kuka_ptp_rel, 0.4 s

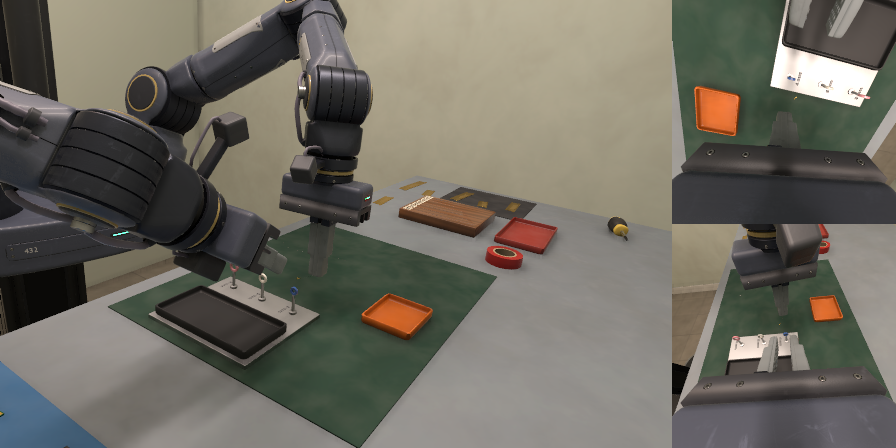R joints 12 69 47 64 -11 60 -84, 573 64 900, -16 79 -59, 98 19 0, 16. L joints 19 50 39 83 129 -67 -35, 551 171 855, 2 -6 -100, -94 -34 0, 0. Torso joints 459. Camera 958 -243 1125, -64 69 -34, 71 70 9

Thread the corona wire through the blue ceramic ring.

L: PTP_REL {A1 -0.13, A2 -0.48, A3 -0.36, A4 0.22, A5 0.52, A6 0.46, A7 3.19}
